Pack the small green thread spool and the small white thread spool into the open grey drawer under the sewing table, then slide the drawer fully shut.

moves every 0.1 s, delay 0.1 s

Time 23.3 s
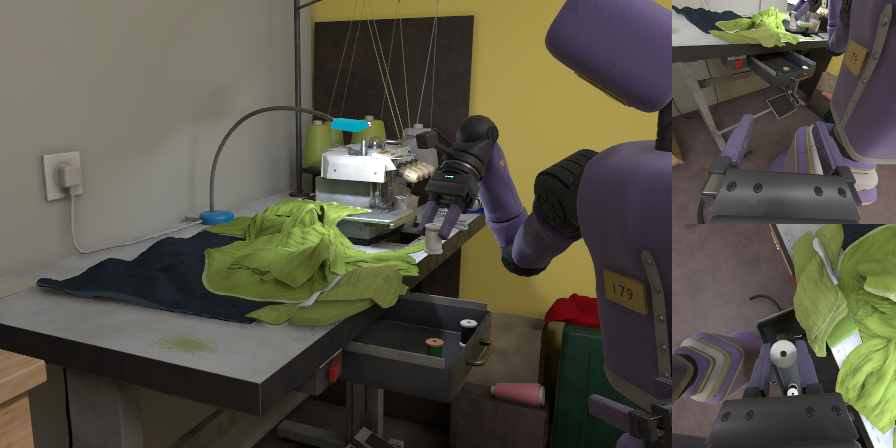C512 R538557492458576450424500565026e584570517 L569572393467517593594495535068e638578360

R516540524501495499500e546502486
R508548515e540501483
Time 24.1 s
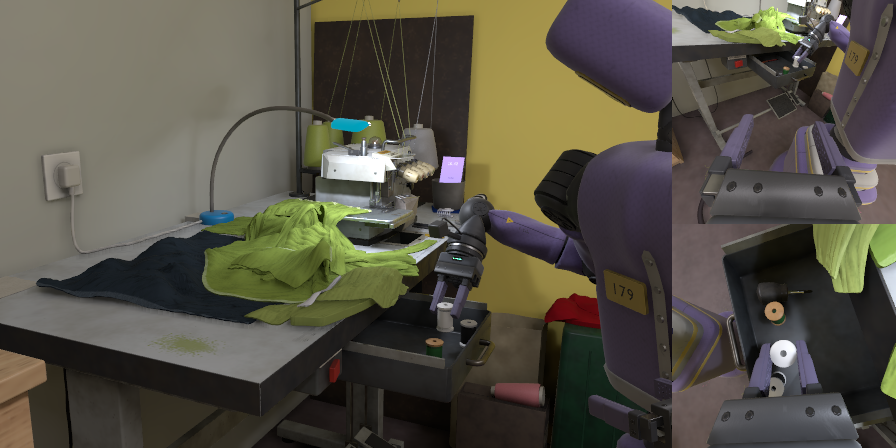C512 R544595504463576447419501558026e611572507 L569572393467517593594495535068e638578360

R500516501
R500509500
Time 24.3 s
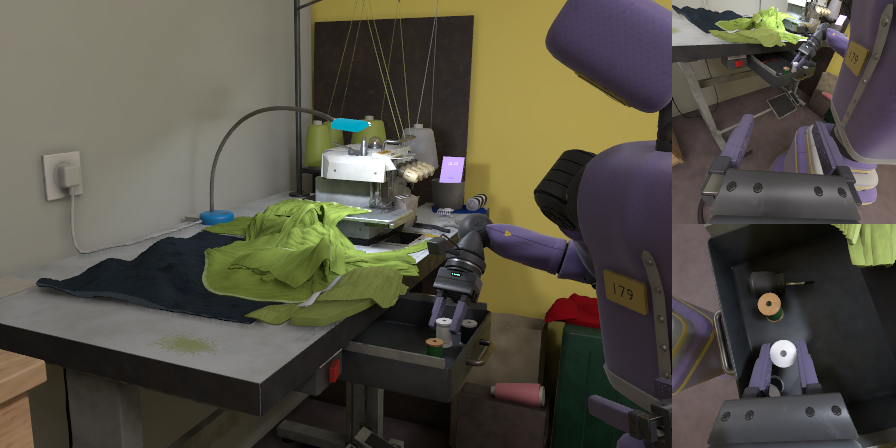C512 R544601504463576447419501558026e611573505 L569572393467517593594495535068e638578360

hold
R501501500
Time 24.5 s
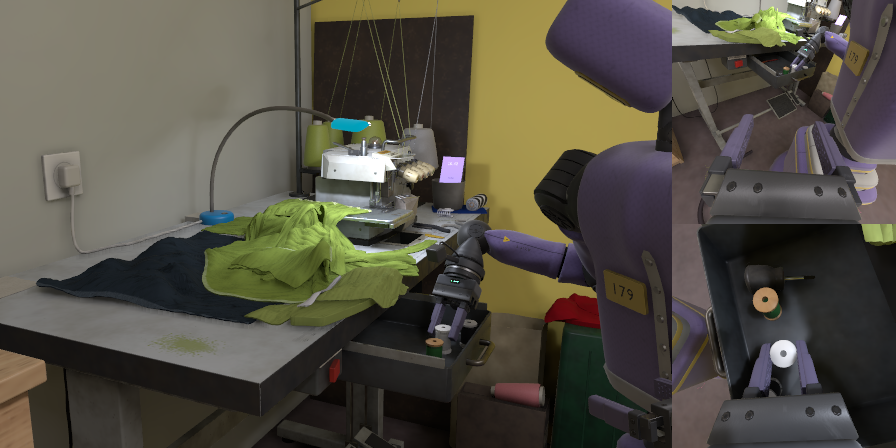C512 R544603504463576447419500558026e611574505 L569572393467517593594495535068e638578360

hold
R501501500500500500524
hold
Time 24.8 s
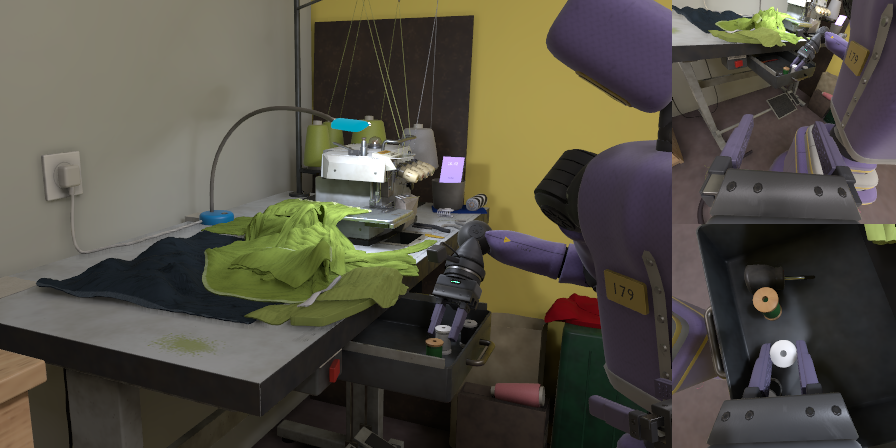C512 R544603504462576447419500558026e611574504 L569572393467517593594495535068e638578360

hold
hold
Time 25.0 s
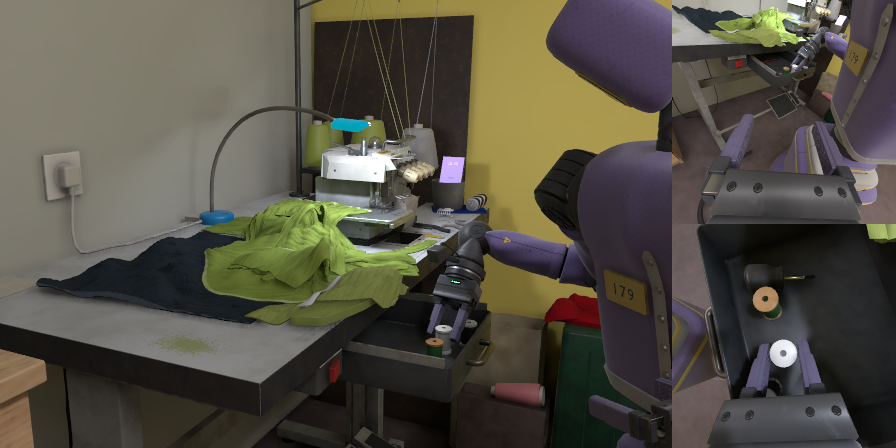C512 R544604504462576448419500558038e611574504 L569572393467517593594495535068e638578360

hold
R501490501
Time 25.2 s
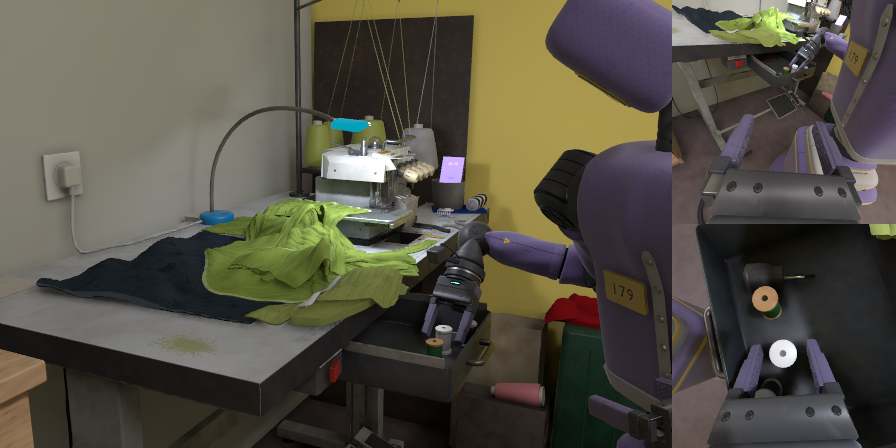C512 R544604504463576447419500558050e611574504 L569572393467517593594495535068e638578360

R502477503
R510470499499500501500
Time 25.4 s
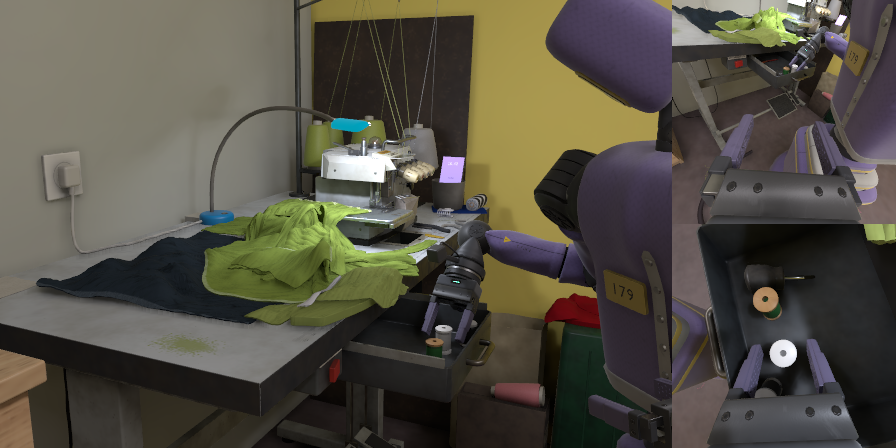C512 R544602504462576447419500558050e611573505 L569572393467517593594495535068e638578360

R520470492496500503500
R530479483492500506500
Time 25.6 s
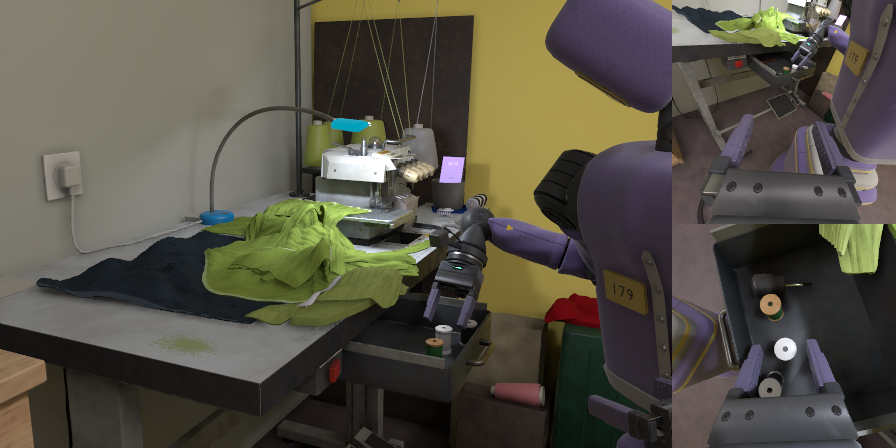C512 R545596504462576447419500558050e613571506 L569572393467517593594495535068e638578360

R538492475488500508500
R541500471486500509500
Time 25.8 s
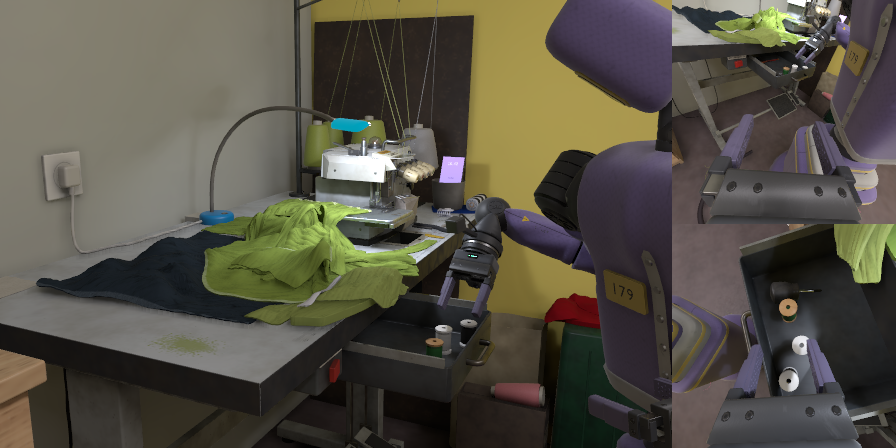C512 R552591501459571443419500558050e619571501 L569572393467517593594495535068e638578360

R542503470486499510500e528496451
R535512474489499508500e521493458
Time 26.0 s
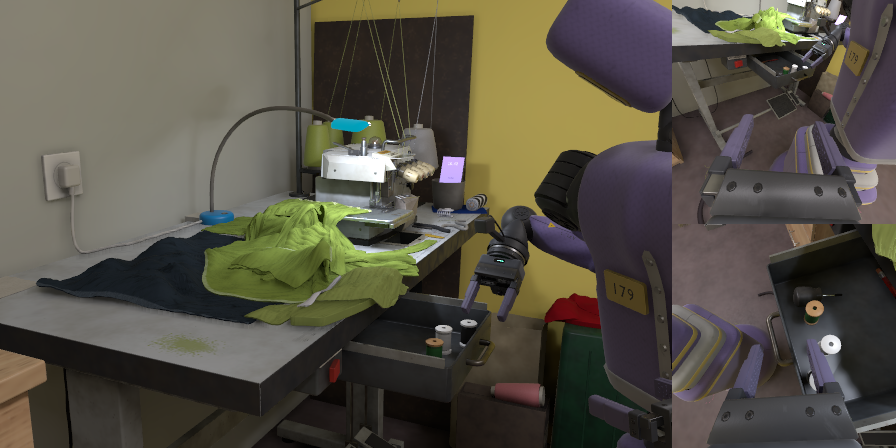C512 R561591495454562437419500559050e625571491 L569572393467517593594495535068e638578360

R525526480492499505500e512494471
R512531488495500502500e504499486
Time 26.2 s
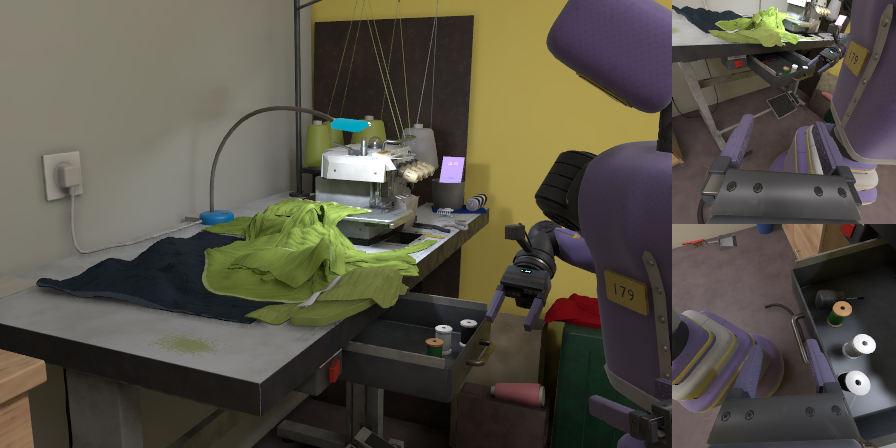C512 R568593489450554432419499559050e630570481 L569572393467517593594495535068e638578360

R500528497e497506498
R491518503499502501500
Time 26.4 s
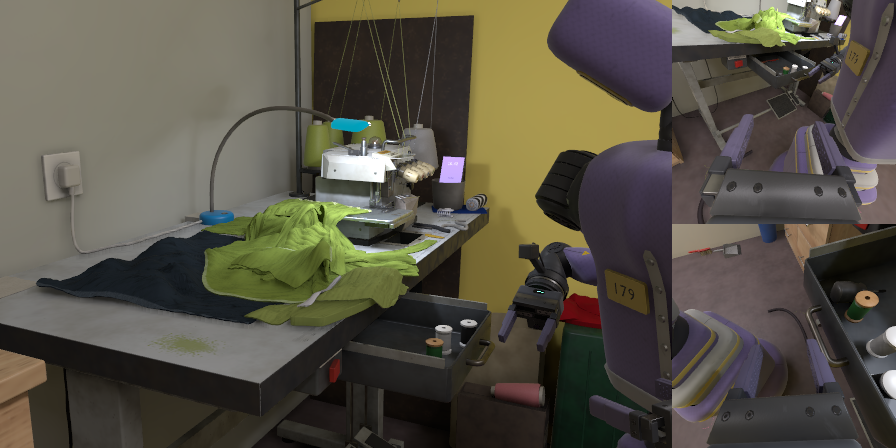C512 R571600486449550430419500559050e631569477 L569572393467517593594495535068e638578360

R487507505499503501500
R484501507498506502500
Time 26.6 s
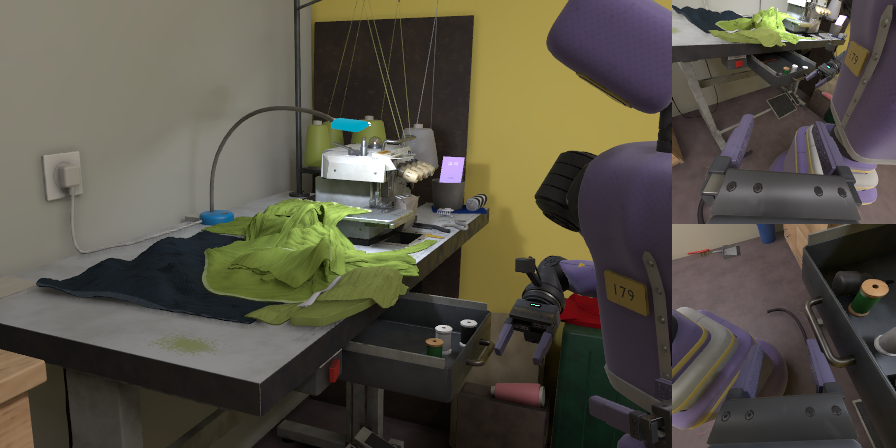C512 R569604486448549430420500560050e630572478 L569572393467517593594495535068e638578360

R480500508496510503500
R475500509495513505500
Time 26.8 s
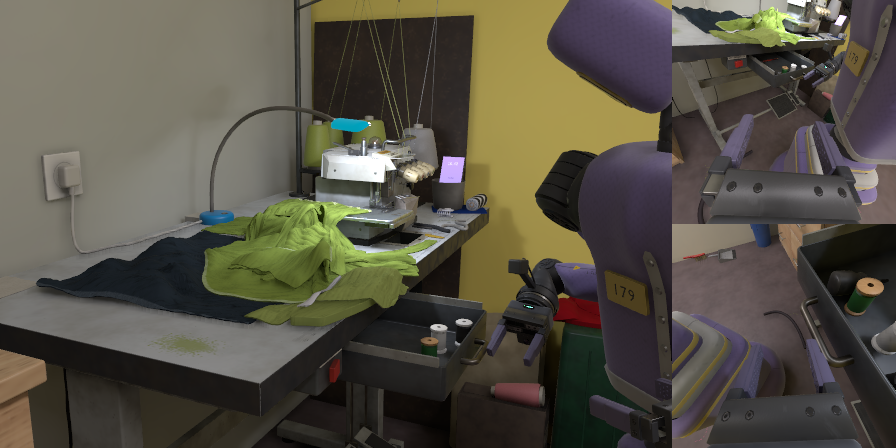C512 R566605487444547431422500563050e628573479 L569572393467517593594495535068e638578360

R472499511495515506500
R471499511494516506500
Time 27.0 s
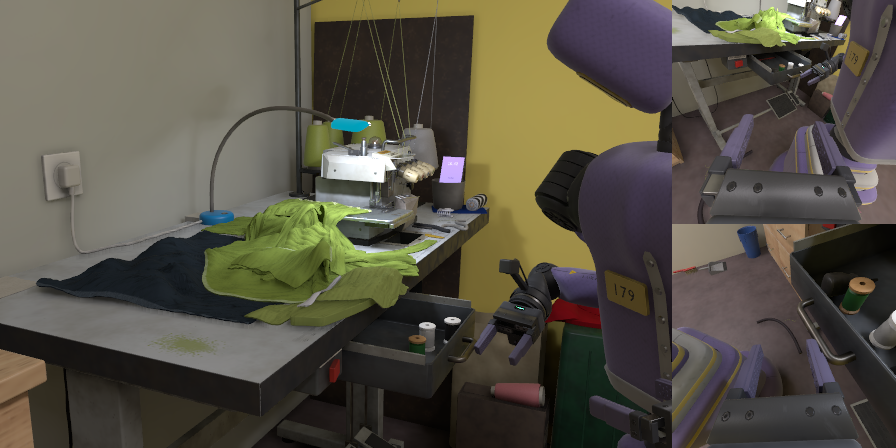C512 R560605489436542435429499570050e626576478 L569572393467517593594495535068e638578360

R471499511494516507500e491509496
R471499511495516508500e495505499
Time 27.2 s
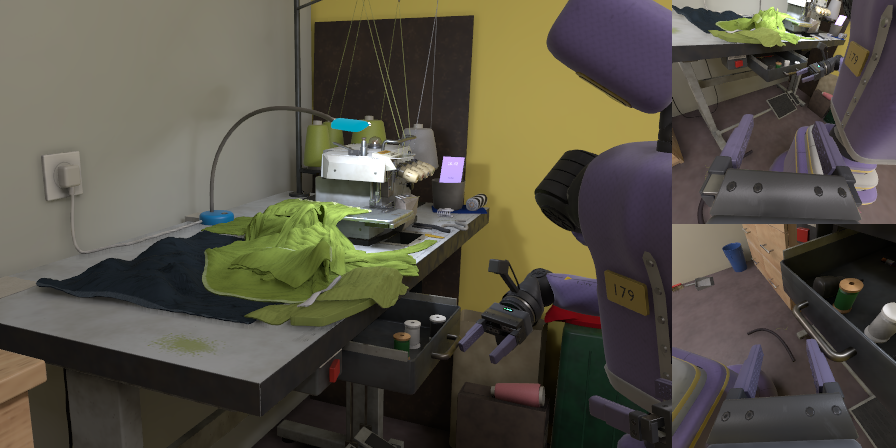C512 R554605491427536442437500578050e624579477 L569572393467517593594495535068e638578360

R471499512496517508500e496503500
R472499512497517508500e496504500
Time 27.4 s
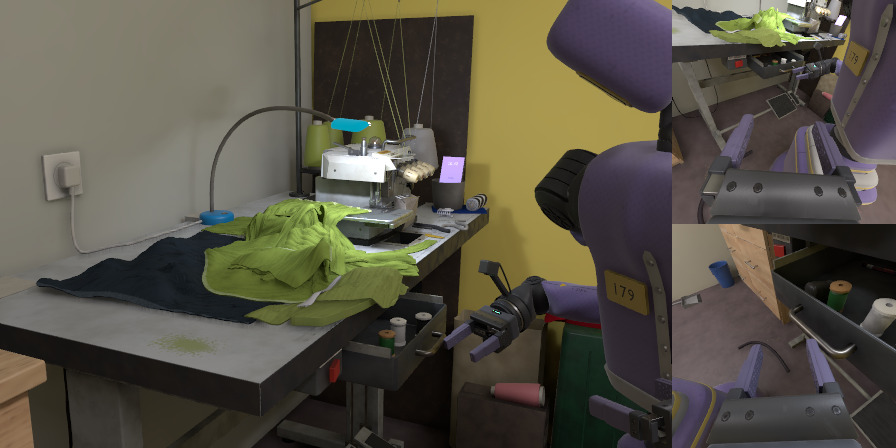C512 R547605493419530450447500585050e622580477 L569572393467517593594495535068e638578360

R472499512497516508500e495505500
R471499513497516508500e490509499
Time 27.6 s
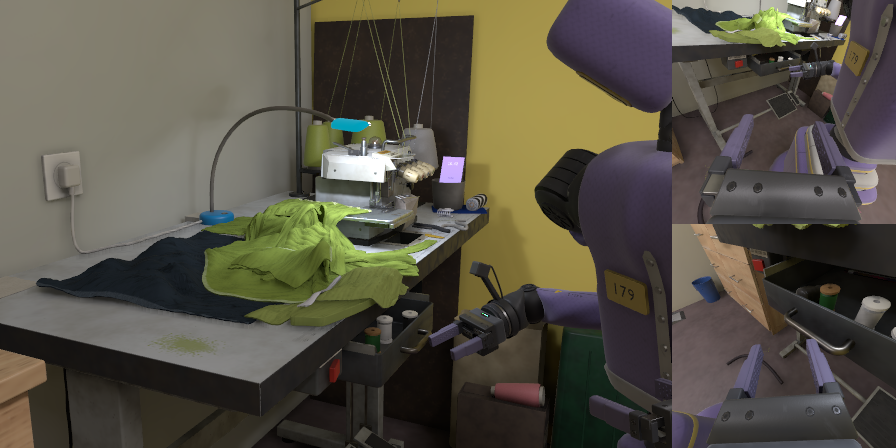C512 R541604496411523460459499591050e621581477 L569572393467517593594495535068e638578360

R470499514497515507500
R473499513498511505500
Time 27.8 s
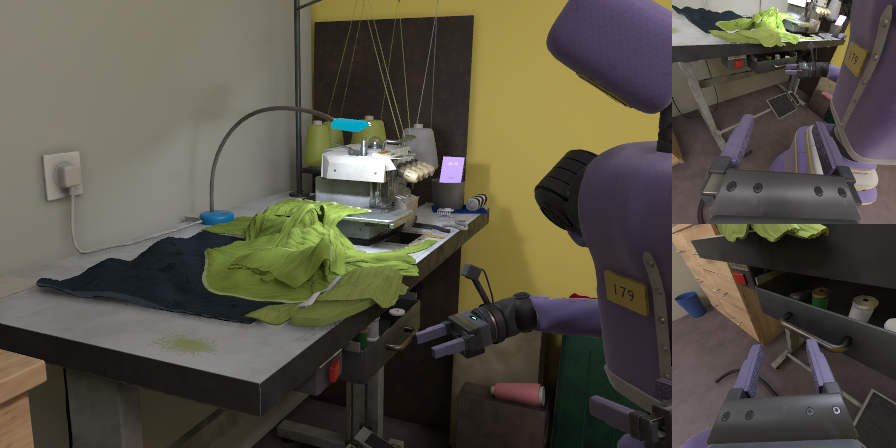C512 R534604498406517470470499595050e619583477 L569572393467517593594495535068e638578360

R479499511499506503500
R485499508500503502500
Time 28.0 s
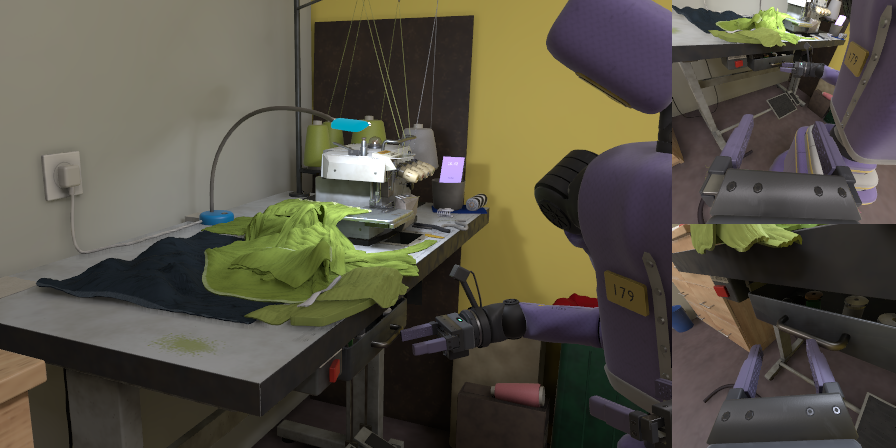C512 R528604501403512479478500598050e615586476 L569572393466517593594495535068e638578360

R489499506500502501500
R492499505
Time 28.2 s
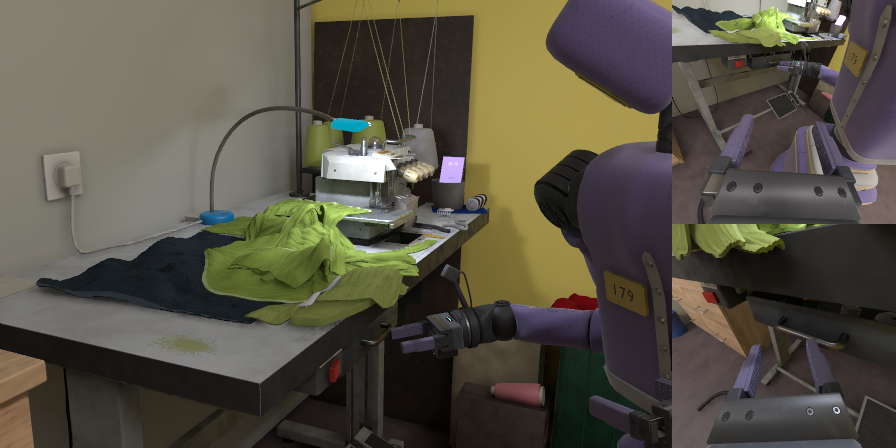C512 R524604503402511481481500598050e613587478 L569572393467517593594495535068e638578360

R496499503500501501500
hold
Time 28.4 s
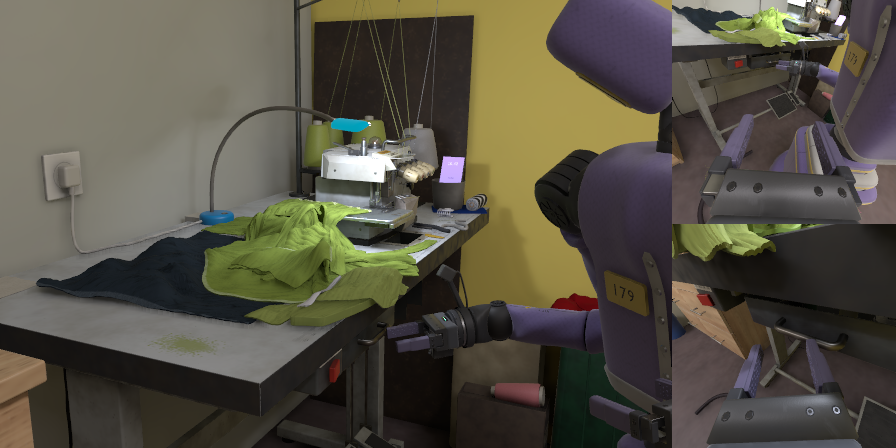C512 R523604503402511482482500598049e612587478 L569572393467517593594495535068e638578360

hold
R500499502500499500500
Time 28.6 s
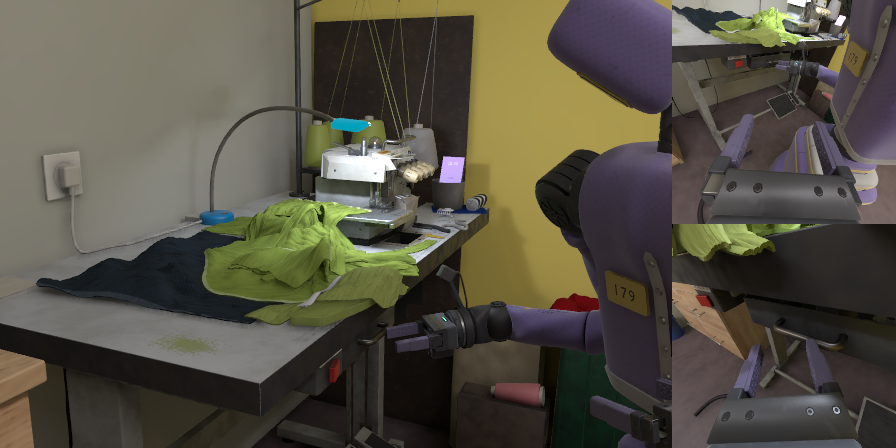C512 R523604503402510482482500598049e612588478 L569572393467517593594495535068e638578360

R511498500501497498500
R525496498502495496500
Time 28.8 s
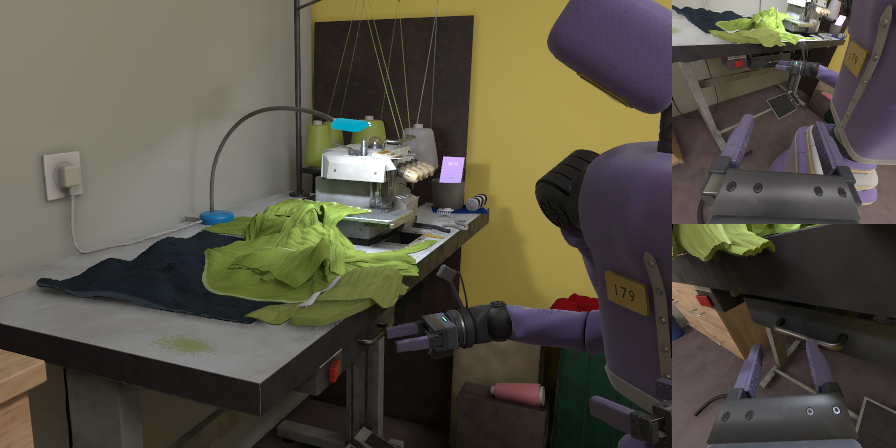C512 R523604503402511482482501598049e612587478 L569572393467517593594495535068e638578360

R538494495502493494500
R544492493502492493500
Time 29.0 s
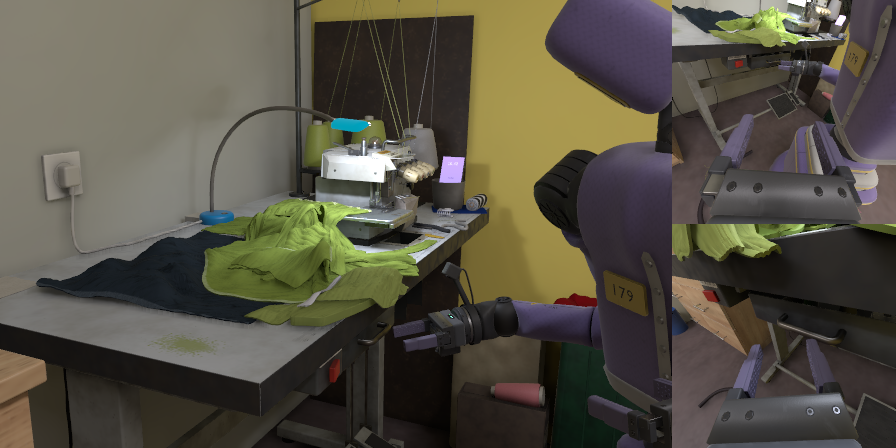C512 R528603503403514479479500598050e616585478 L569572393467517593594495535068e638578360

R539494494501493494500
R528496495501495495500
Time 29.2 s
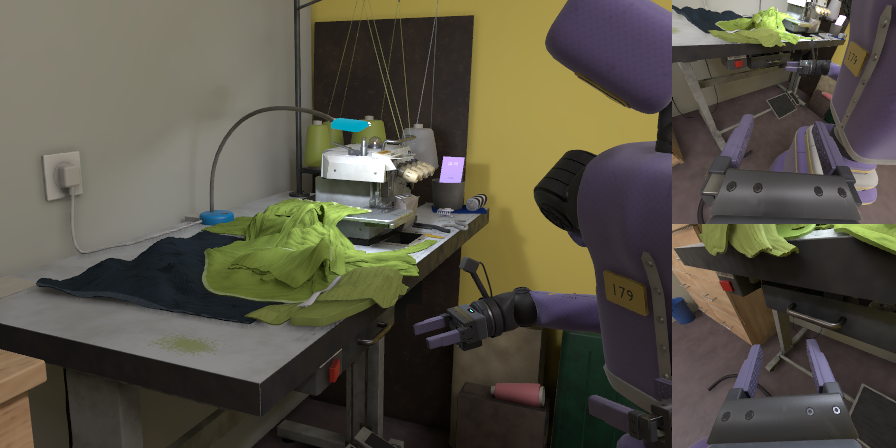C512 R537602502405520474473499596050e622580478 L569572393467517593594495535068e638578360

R515497497
R505499499500498500500
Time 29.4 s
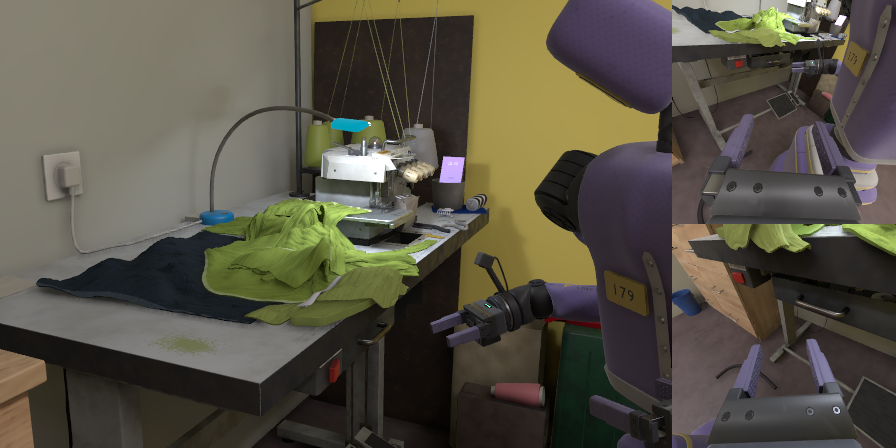C512 R543601501407524471470500595050e626576477 L569572393467517593594495535068e638578360

hold
hold
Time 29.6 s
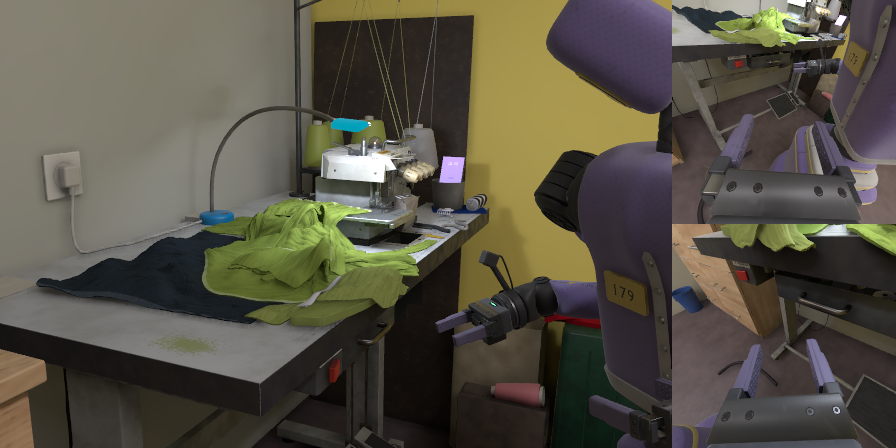C512 R545601500408524470469500595050e627576477 L569572393467517593594495535068e638578360

hold
hold
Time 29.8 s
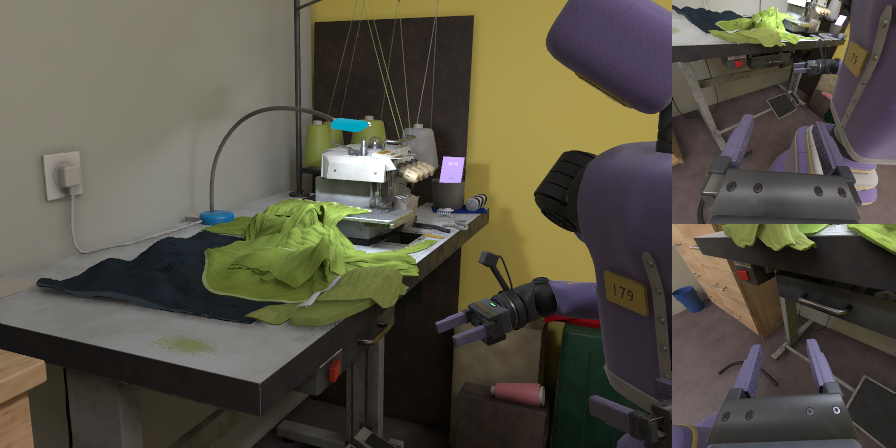C512 R545601500408524469469500595050e627576477 L569572393467517593594495535068e638578360

hold
hold
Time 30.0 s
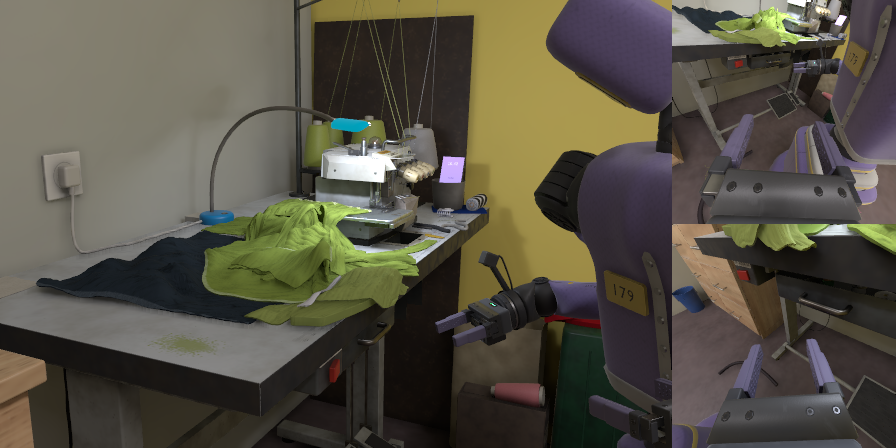C512 R545601500408524469468500595050e627576477 L569572393467517593594495535068e638578360

hold
hold
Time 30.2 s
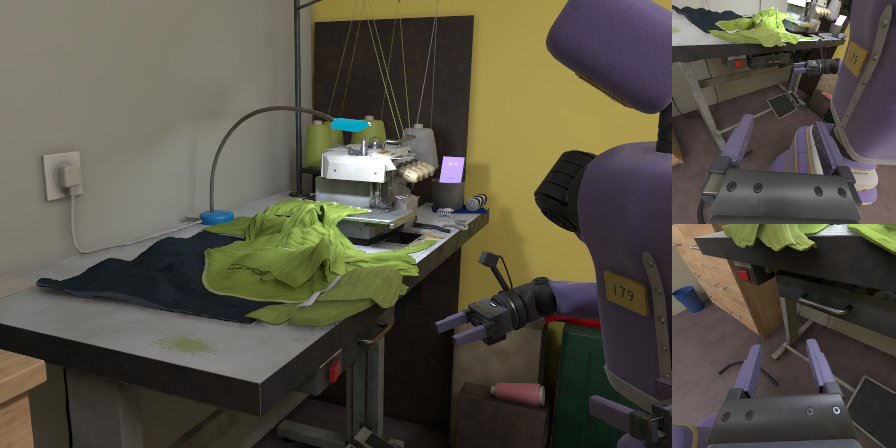C512 R545601500408524469468500595050e627576477 L569572393467517593594495535068e638578360

hold
hold
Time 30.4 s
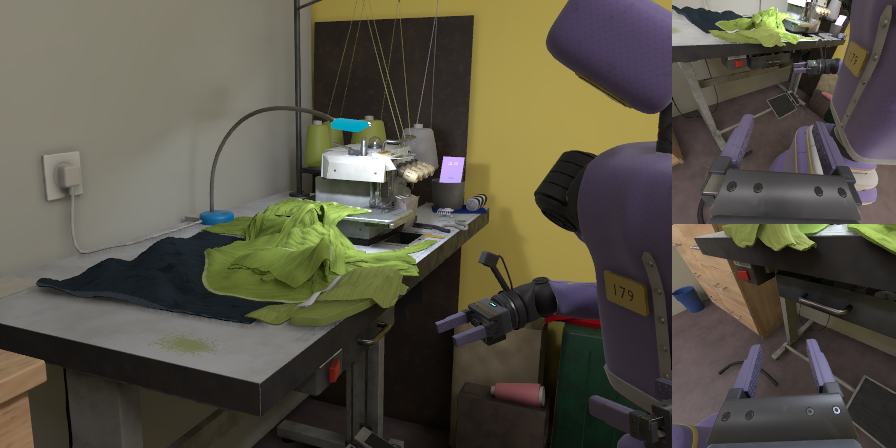C512 R545601500408524469468500595050e627576477 L569572393467517593594495535068e638578360

done
